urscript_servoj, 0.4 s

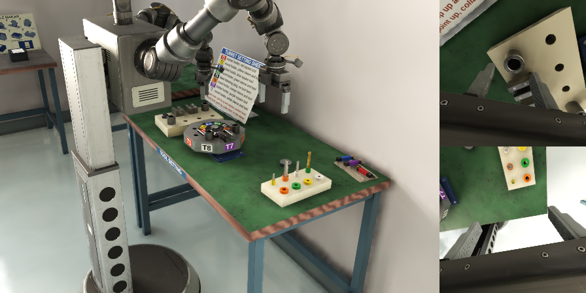R joints -18 137 10 128 -50 25 150, 384 -424 353, 0 0 -100, 0 -100 0, 110. L joints 94 36 -118 88 -65 4 -84, 556 317 125, 0 -1 -100, -73 -69 0, 58. Torso joints 813. Base. Camera -513 -1501 889, 48 75 -45, 84 -54 0
servoj([-0.3206, 2.3883, 0.1745, 2.2391, -0.8709, 0.4341, 2.6119]) # right
rq_move(0) # right
servoj([1.6421, 0.6265, -2.0510, 1.5443, -1.1271, 0.0697, -1.4650]) # left
rq_move(120) # left
set_torso([0.813])
set_base([0.000, 0.000, 0.0000])

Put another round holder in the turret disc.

servoj([-0.3214, 2.3886, 0.1746, 2.2382, -0.8708, 0.4347, 2.6114]) # right
servoj([1.6240, 0.6218, -2.0529, 1.5398, -1.1138, 0.0559, -1.4652]) # left
set_base([0.000, 0.000, 0.0005])
